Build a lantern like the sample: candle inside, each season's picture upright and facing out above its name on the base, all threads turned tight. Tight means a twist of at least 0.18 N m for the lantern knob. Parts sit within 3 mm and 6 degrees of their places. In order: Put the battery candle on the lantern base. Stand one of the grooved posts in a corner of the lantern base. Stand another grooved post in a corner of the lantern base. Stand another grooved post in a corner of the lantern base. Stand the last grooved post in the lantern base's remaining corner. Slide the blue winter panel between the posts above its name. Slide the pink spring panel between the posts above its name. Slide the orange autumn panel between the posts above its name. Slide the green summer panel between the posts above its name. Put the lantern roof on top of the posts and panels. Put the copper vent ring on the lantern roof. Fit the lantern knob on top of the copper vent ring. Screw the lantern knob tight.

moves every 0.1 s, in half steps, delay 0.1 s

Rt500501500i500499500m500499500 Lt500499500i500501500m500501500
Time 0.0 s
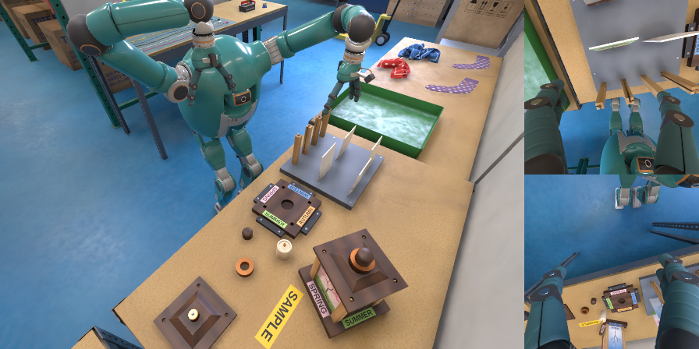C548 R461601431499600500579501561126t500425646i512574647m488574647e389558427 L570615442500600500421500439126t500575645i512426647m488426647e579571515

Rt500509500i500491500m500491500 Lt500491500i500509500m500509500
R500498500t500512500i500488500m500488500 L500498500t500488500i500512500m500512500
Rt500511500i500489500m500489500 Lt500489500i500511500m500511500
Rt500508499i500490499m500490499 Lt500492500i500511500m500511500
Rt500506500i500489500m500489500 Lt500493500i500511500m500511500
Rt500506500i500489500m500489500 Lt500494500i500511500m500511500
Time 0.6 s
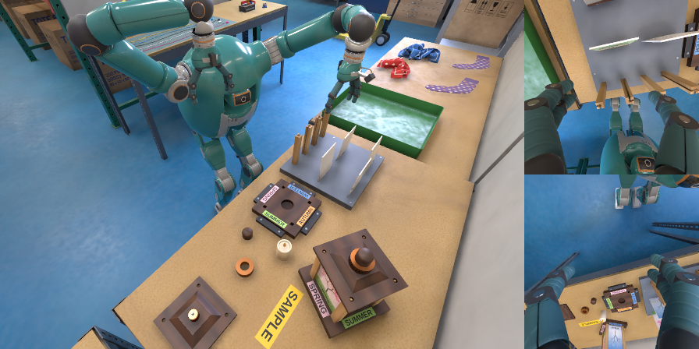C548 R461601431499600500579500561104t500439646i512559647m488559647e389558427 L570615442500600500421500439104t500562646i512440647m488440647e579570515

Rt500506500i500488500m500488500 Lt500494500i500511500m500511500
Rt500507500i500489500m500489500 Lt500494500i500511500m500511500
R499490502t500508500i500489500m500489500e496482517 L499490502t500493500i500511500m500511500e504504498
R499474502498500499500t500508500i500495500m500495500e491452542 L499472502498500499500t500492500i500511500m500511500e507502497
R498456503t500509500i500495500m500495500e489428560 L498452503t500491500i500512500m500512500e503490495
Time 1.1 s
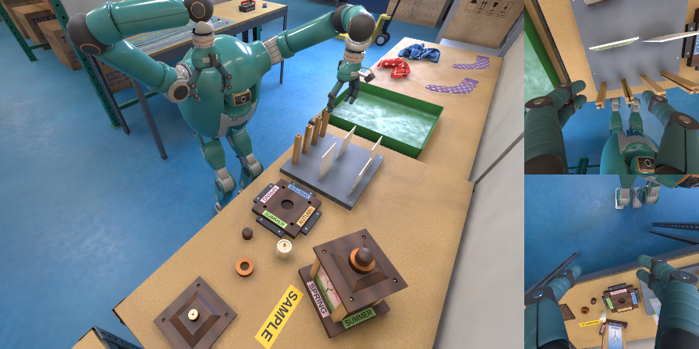C548 R461600431499600500579501561077t500448646i512542647m488542647e389557428 L570614442500600500421500439078t500552646i512457647m488457647e579571514

R497446505498500499500t500509500e491418567 L498440503498500499500t500491500i500511500m500511500e497480493
R498446503498500499500t500501500i500499500m500499500e495418564 L499442502498500499500t500491500i500505500m500505500e493474496
R497452501498500499500t500509499i500490499m500490499e499424555 L499450502t500490500i500504500m500504500e489468498
R498458499t500521496i500481496m500481496e499434538 L500456500t500489500e486464500
R500460500t500501500i500499500m500499500e501444520 L500460500t500492498i500508498m500508498e483464500
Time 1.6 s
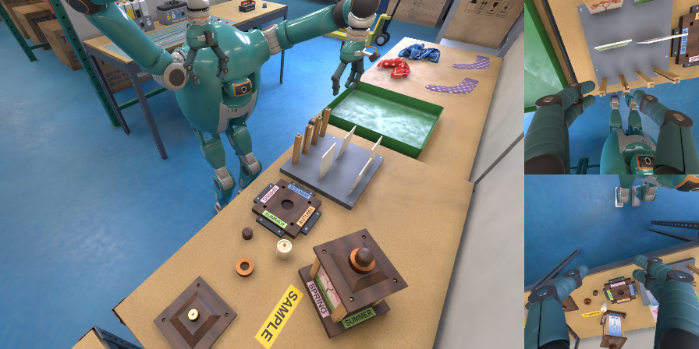C548 R460587432500600498579501561062t500458646i512537647m488537647e387536444 L569599443501600498421500439052t500539646i512469647m488469647e578565514

R501464498t500497501i500507501m500507501e504454505 L501468498t500498500i500501500m500501500e479470498
R503474495502500501500e506458499 L502482497t500498500i500499500m500499500e478478497
R506494492503500502500e509470497 L504502493503500502500e480492494
R506506492t500499500e509488494 L503514495e491504492
hold
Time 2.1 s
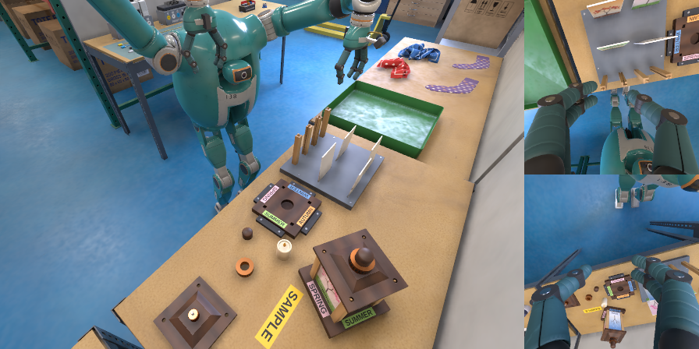C548 R461578432500600499579500561057t500463646i512536647m488536647e388524447 L569591442501600499421500439042t500531646i512472647m488472647e573558513

L501498498
hold
hold
B501499501
B503495502
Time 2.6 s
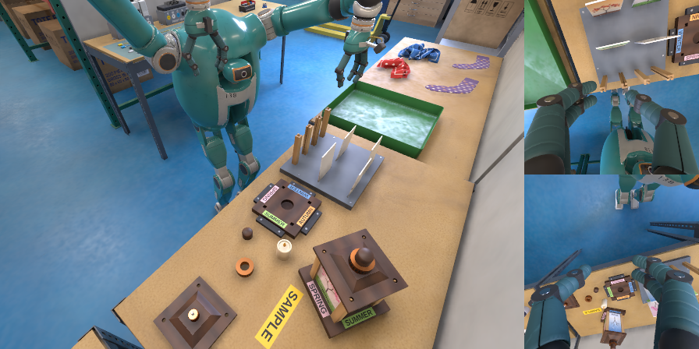C548 R461580431499600500579501561058t500462646i512537647m488537647e388524446 L569593442500600500421500439042t500530646i512471647m488471647e573559512

B507491505
B511486507
B514481510
B517477512
R498500499 B520474514
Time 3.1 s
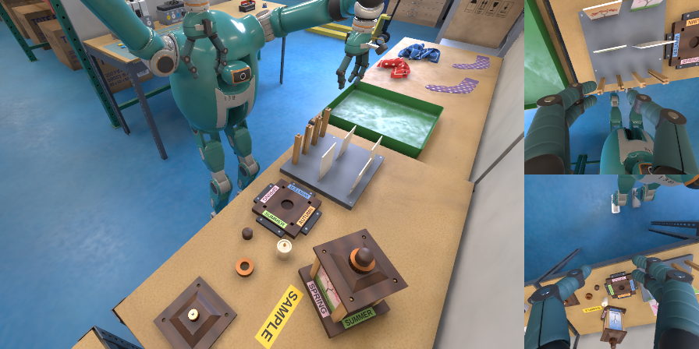C548 R461579425499600500578501563058t500462646i512537647m488537647e388524438 L570593437500600500422500438042t500530646i512471647m488471647e571559508

B523471516
B525469517
B527466518
B528464519
B529463520
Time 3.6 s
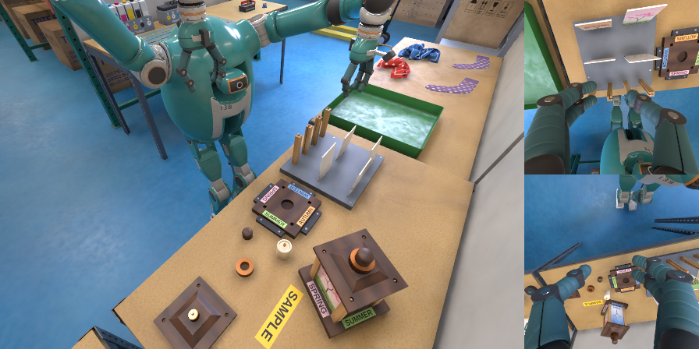C548 R462580408499600500575501567058t500462646i512537647m488537647e389524414 L570593426500600500425500433042t500530646i512471647m488471647e567559495

B529463520
B529463520
B529463520
B528465520
B526466518
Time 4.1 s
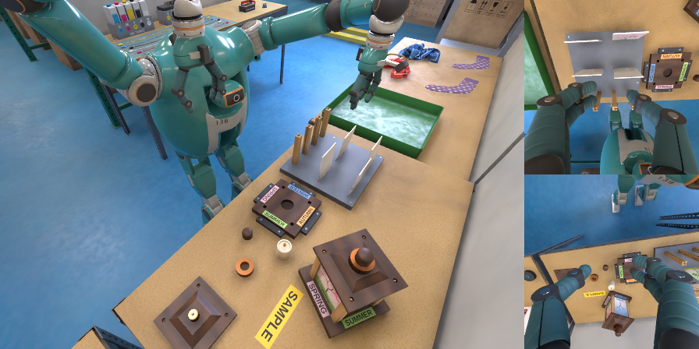C548 R466579381499600500569501573058t500462646i512537647m488537647e391524385 L571593409500600500431500428042t500530646i512471647m488471647e563559479

B524469517
B522471515
B520475514
B517478512
B514482510
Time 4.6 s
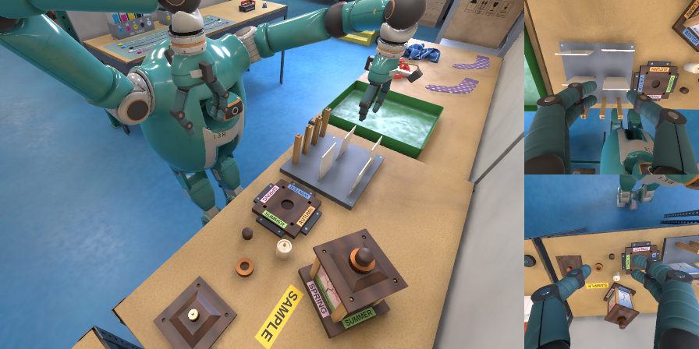C548 R469580362499600500564500577058t500462646i512537647m488537647e395524361 L573593395500600500436500423042t500530646i512471647m488471647e561559466

B510486507
B507491505
hold
hold
hold
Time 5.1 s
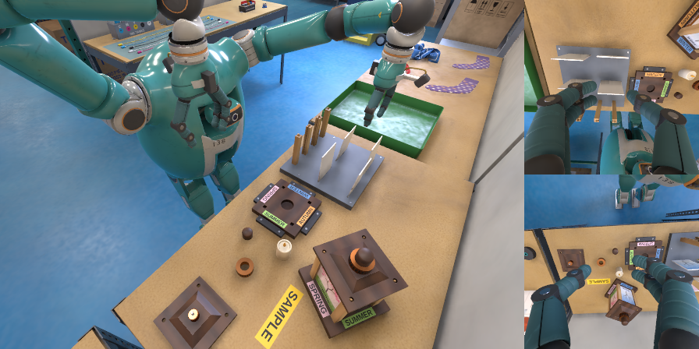C548 R471580354500600500562500578058t500462646i512537647m488537647e397524351 L574593390500600500438500422042t500530646i512471647m488471647e560559460

hold
hold
hold
hold
hold
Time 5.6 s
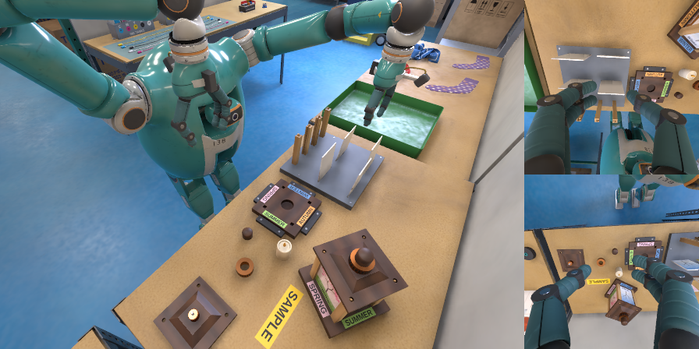C548 R471580355499600500562500578058t500462646i512537647m488537647e397524352 L574593391500600500438500422042t500530646i512471647m488471647e560559460

hold
hold
E499504
E495523
E489550
E484573
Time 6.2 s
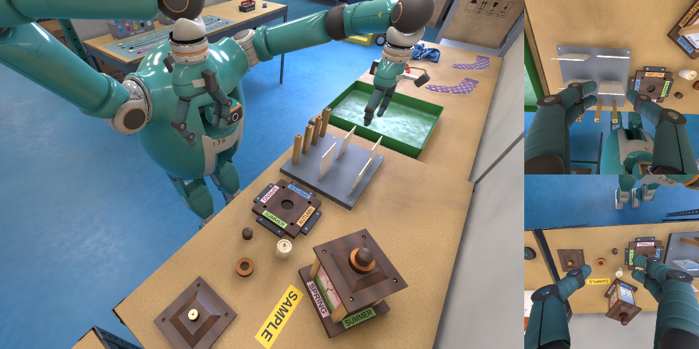C548 R471579355499600500562501578058t500462646i512537647m488537647e397524352 L574593391500600500438500422042t500530646i512471647m488471647e560559460

E483577
E488559
hold
hold
hold
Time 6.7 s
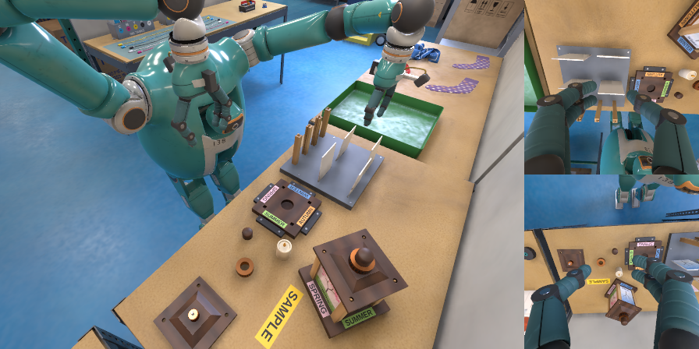C548 R471579355499600500562501578058t500462646i512537647m488537647e397524352 L574593391500600500438500422042t500530646i512471647m488471647e560559460

hold
hold
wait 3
R498498496
R495492487500502497500
R491488480498502493500
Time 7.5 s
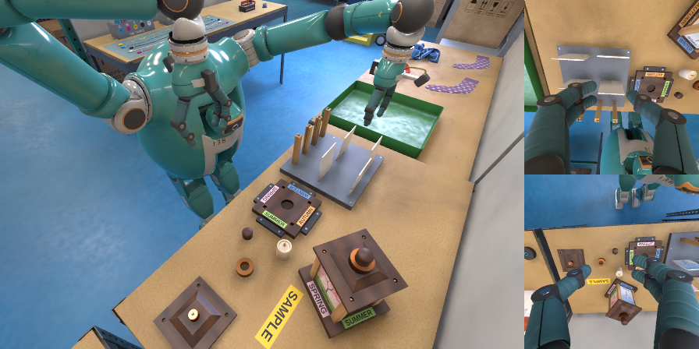C548 R471579354500600500562500578058t500462646i512537647m488537647e397524351 L574593391500600500438500422042t500530646i512471647m488471647e560559460

R488484475500502492500e473508496
R485482469501502490500e469510498
R483480462500502489500e464514494
R479478455500502486500e459520488
R475478451501502484500e454524487
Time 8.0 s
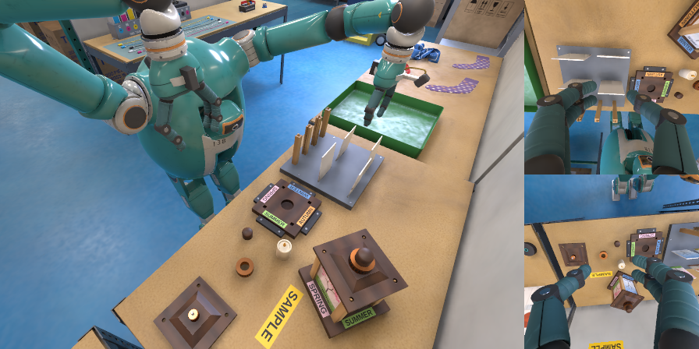C548 R468574346509600500564494577058t500462646i512537647m488537647e390527350 L574593391500600500438500422042t500530646i512471647m488471647e561559460

R472480448501502484500e454530484
R472484446502502483500e456536480
R472486443502500483500e456542477
R470492441504498482500e458546474
R472500443504496482500e462552470
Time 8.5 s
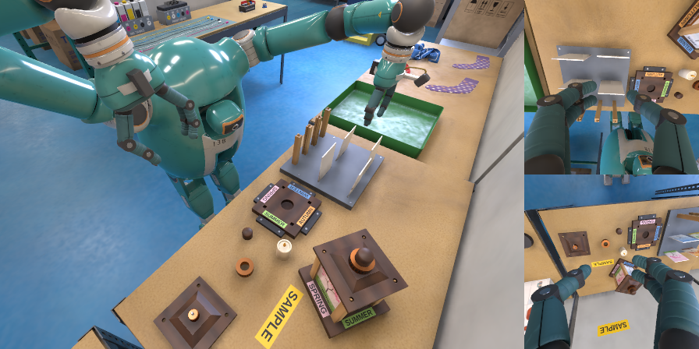C548 R461570331525597502562482576058t500462646i512537647m488537647e377536345 L574593391500600500438500422042t500530646i512471647m488471647e560559460

R476508444505494483500e469558465
R484516447507492484500e481562460
R493524449505488486500e490562458
R504528455505484486500e500562456
R515536461505482489500e513562454
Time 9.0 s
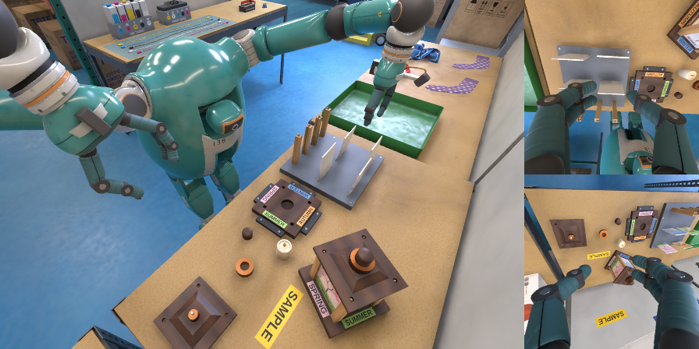C548 R457574317540591510552468579058t500462646i512537647m488537647e370552335 L574593391500600500438500422042t500530646i512471647m488471647e560559461

R526540470504478490500e526560453
R540542478504476493500e537558452
R553540487503472494500e554546452
R564536497498470496500e560538457
R571536507497468497500e571532460
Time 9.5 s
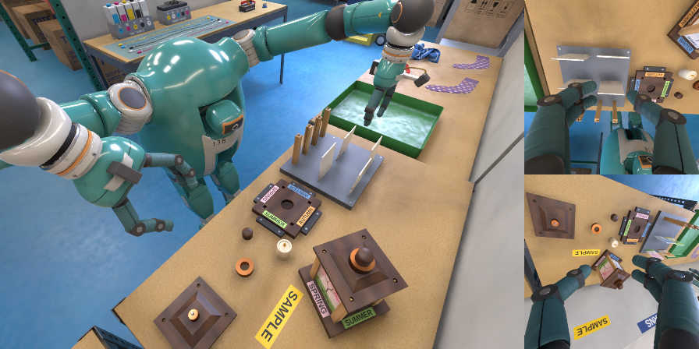C548 R467584311543587524530461587058t500462646i512537647m488537647e379568322 L574593391500600500438500422042t500530646i512471647m488471647e560559460

R577538515496468502500e581524464
R581532519494468503500e584508472
R583530526494468506500e587494481
R580530532493472507500e587490486
R576524533489474509500e586486493
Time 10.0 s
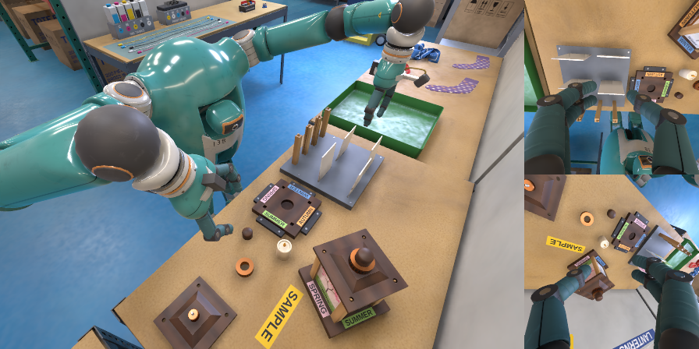C548 R488593316532589532503465594058t500462646i512537647m488537647e401572313 L574593391500600500438500422042t500530646i512471647m488471647e560559460

R569524532488476510500e582478501
R563518529486480512500e575468508
R556516528485482510500e571466512
R550516526483482512500e565468515
R543508521482484510500e559464520
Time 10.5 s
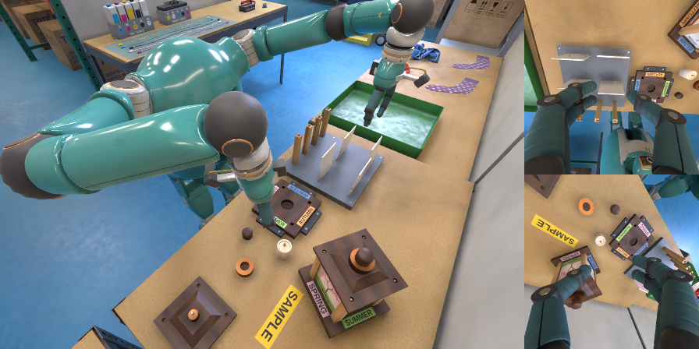C548 R505599324516595526487476596058t500462646i512537647m488537647e422566314 L574593391500600500438500422042t500530646i512471647m488471647e560559460

R537506519482488510500e553462523
R530500515480488509500e546462524
R526502511483490509500e542470523
R523498508485492507500e535472522
R518498504486494506500e527474520
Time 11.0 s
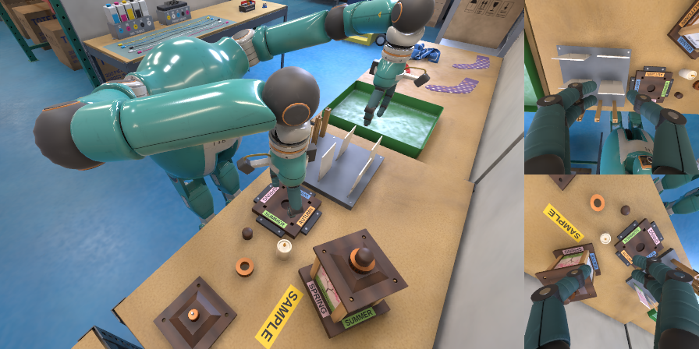C548 R513600328504599511477490597058t500462646i512537647m488537647e436556320 L574593391500600500438500422042t500530646i512471647m488471647e560559460

R514498502486494506500e522478518
R511494503489496503500e515478517
R507498501492498503500
R504494501494498500500
hold
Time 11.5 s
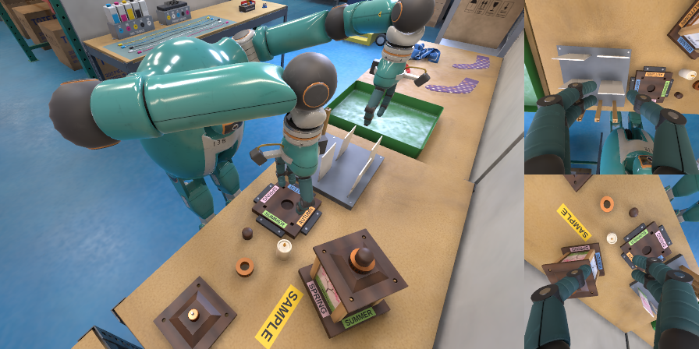C548 R517599329500600501473500596058t500462646i512537647m488537647e442551324 L574593391500600500438500422042t500530646i512471647m488471647e560559460

hold
hold
hold
R500520500 L492506514500510500500e503496520
R500544500 L484516532500522500500e508492544
R500576500 L470528555500540500500e517502569
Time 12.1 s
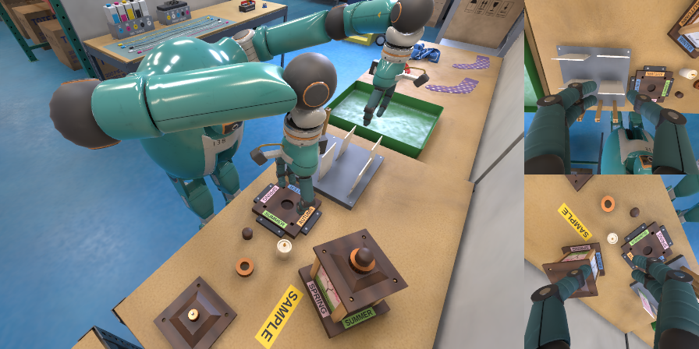C548 R517600328500600500473500596058t500462646i512537647m488537647e442551324 L574594392500600500435500424042t500530646i512471647m488471647e561559462

R499604501500500503500 L460540575501554501500e522516587
R499620501 L452544589500564503500
R500622503 L447544593499568501500
R497620503 L446546595499570501500
R497614503e511544491 L447546596501570501500
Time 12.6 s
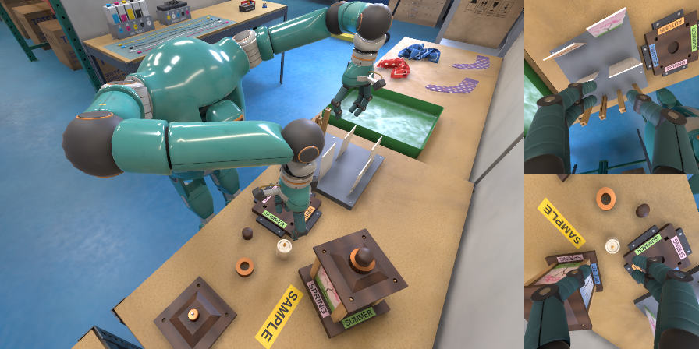C548 R517627329499600500473500596058t500462646i512537647m488537647e443562320 L563604412501600499407500464042t500530646i512471647m488471647e565562485

R499586501 L450544590501566501500
R500556500 L454542583501560501500
R500528500 L465532563500546503500
L476520540500530503500
L489510520501516501500
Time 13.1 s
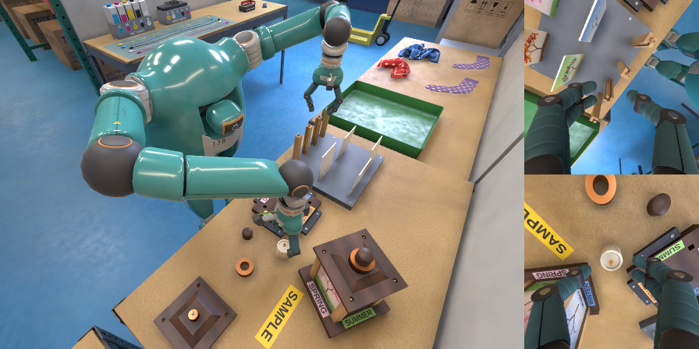C548 R516648329499600500473500596058t500462646i512537647m488537647e445570318 L551615434500600500402500520042t500530646i512471647m488471647e562567508

hold
hold
hold
R500514500t500504500i500496500m500496500
R501530499t500505500i500495500m500495500
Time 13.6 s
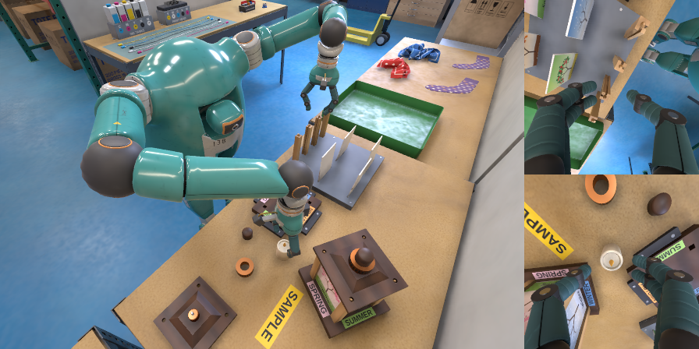C548 R516648329499600500473500596058t500462646i512537647m488537647e445570318 L549616437500600500404500527042t500530646i512471647m488471647e562567510

R501542499t500501500i500499500m500499500
R500544500t500505499i500496499m500496499
R500540500501500501500t500501500i500499500m500499500
R500534500t500506499i500496499m500496499
R500520500t500501500i500500501m500500501
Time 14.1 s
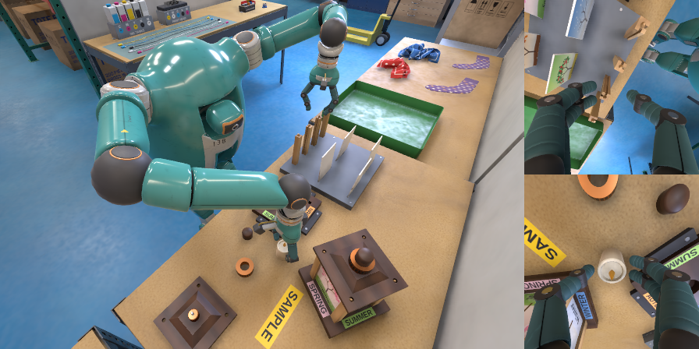C548 R516657329499600500473499596048t500467645i512532646m488532646e447575318 L549616437500600500404500526042t500530646i512471647m488471647e562567510

Ri500499500m500499500
Rt500498500
hold
Rt500504500i500496500m500496500
Ri500495500m500495500
hold
Rt500504500i500495500m500495500
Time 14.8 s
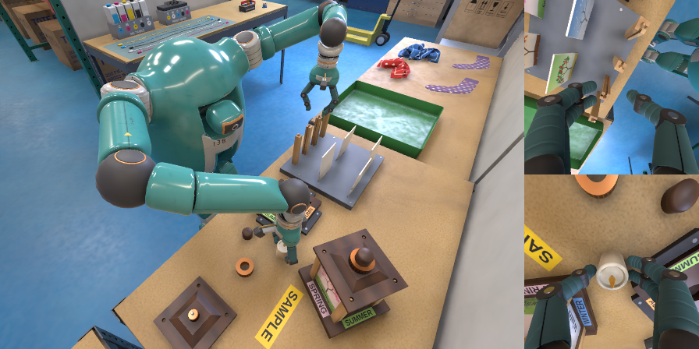C548 R516660329499600501473499596041t500471645i512529646m488529646e447577318 L549616437500600500404500526042t500530646i512471647m488471647e562567510

Rt500504500i500495500m500495500
Rt500504500
Rt500502500i500499500m500499500
Rt500507498i500496499m500496499
Rt500512496i500492497m500492497
Rt500513496i500490497m500490497
Rt500513496i500489497m500490497
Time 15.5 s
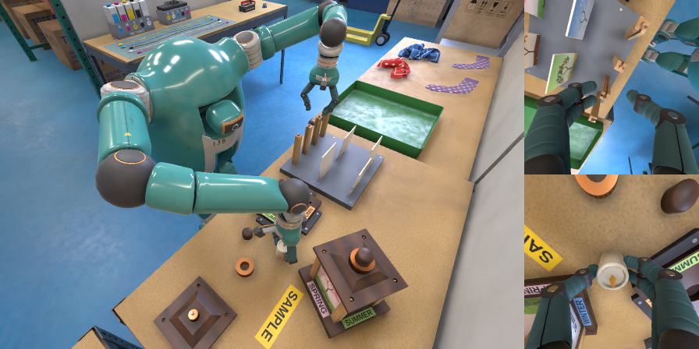C548 R516660329498600501473499596033t500475645i512524646m488524646e447577318 L549616437500600500404500526042t500530646i512471647m488471647e562567510

hold
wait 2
R501482501
R502462507
R504442528
R507434556
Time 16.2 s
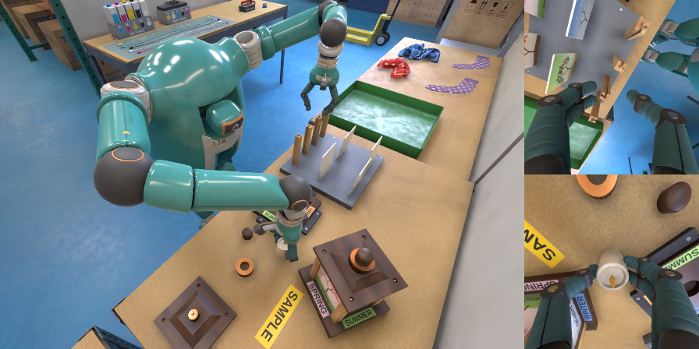C548 R516656329499600501473499596032t500475645i512524646m488524646e447575318 L549616437500600500404500526042t500530646i512471647m488471647e562567510

R512446586 L500500500
R516464609e538468527
R516476617
R516482614
R513508597
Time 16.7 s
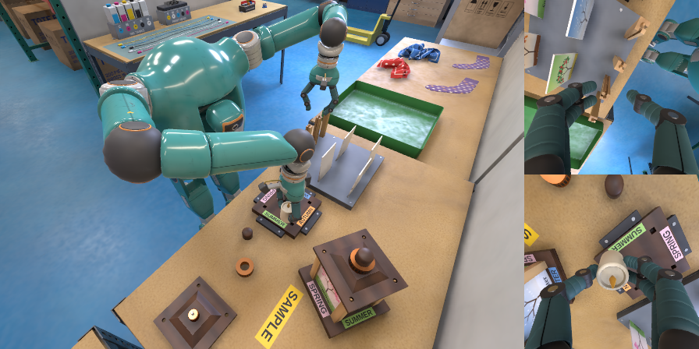C548 R520644353499600500473500596032t500475645i512524646m488524646e454566324 L549616437500600500404500526042t500530646i512471647m488471647e562567510

R510532573
R505544541
R500540514
R499524501
hold
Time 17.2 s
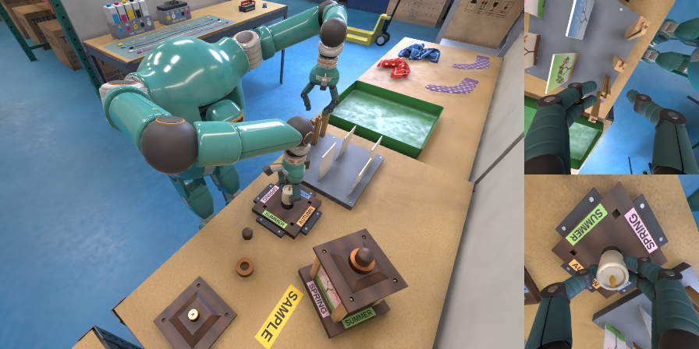C548 R522651369498600500473500596032t500475645i512524646m488524646e463569329 L549616437500600500404500526042t500530646i512471647m488471647e562567510

hold
hold
R501502499
R501506499
R500510500
R500512500
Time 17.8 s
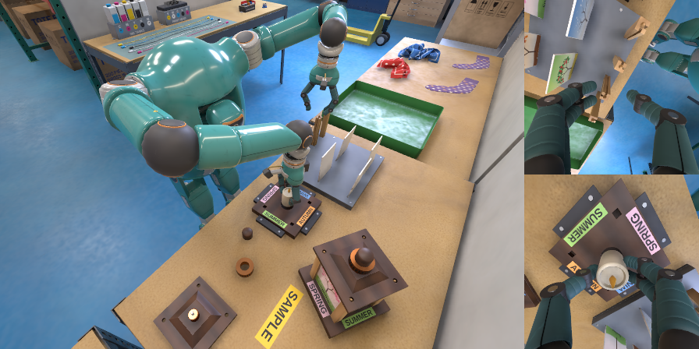C548 R522652369499600500473500596032t500475645i512524646m488524646e464570329 L549616437500600500404500526042t500530646i512471647m488471647e562567510

R500512500
R500512500
R500512500
R500512500
R500512500
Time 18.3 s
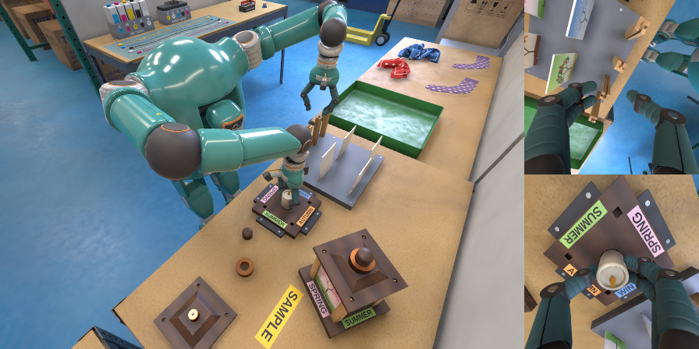C548 R522655369499600500473499596032t500475645i512524646m488524646e464572329 L549616437500600500404500526042t500530646i512471647m488471647e562567510

R500512500
R500510500
R500510500
hold
R499504499
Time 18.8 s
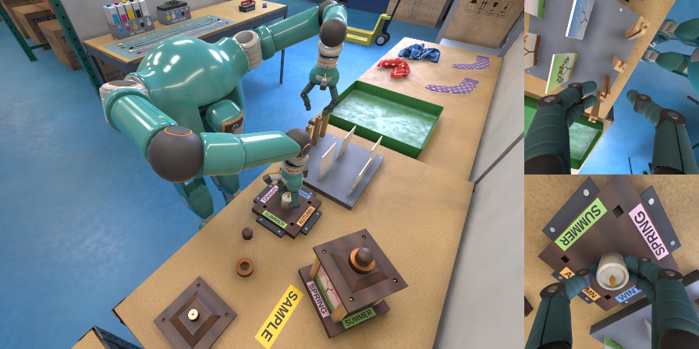C548 R522658369499600500473500596032t500475645i512524646m488524646e465574329 L549616437500600500404500526042t500530646i512471647m488471647e562567510

R500500500
hold
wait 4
R499500499500498500500t500507498i500495499m500495499 L488498486
Rt500499500i500499500m500499500 L475498468
Rt500498500i500501500m500501500 L456496445
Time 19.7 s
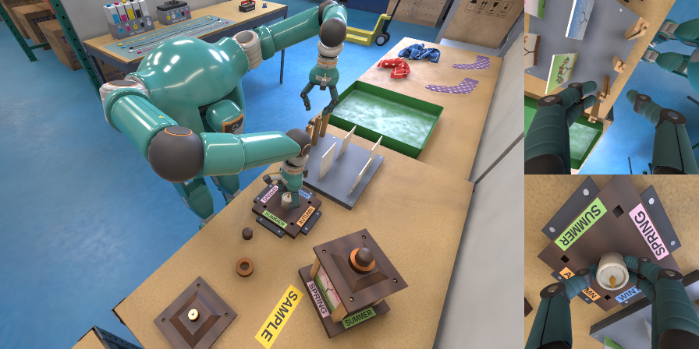C548 R522658369499600500473500596032t500475645i512524646m488524646e465574329 L548616436500600500403500526042t500530646i512471647m488471647e562567509

Rt500498500i500503500m500503500 L444500428500500497500
R501500499t500497500i500504500m500504500 L443522427
R501496499t500496500i500505500m500505500 L452552440e512516420
R501478501501498499500m500504500 L472574468
R500456500 L490582490
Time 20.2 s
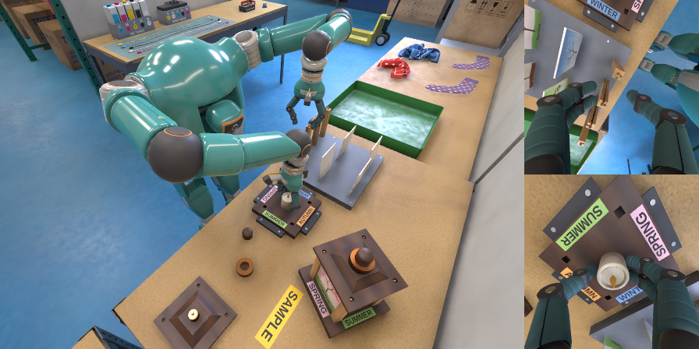C548 R522658368499600500472499596041t500470645i512528646m488528646e465574329 L535621419501600500404501526042t500530646i512471647m488471647e567569486

R493426493 L497570500
R484406479499498501500i500501500 L500550500
R463414451500494500500 L500526500
R443442424500490500500
R430474406500490500500
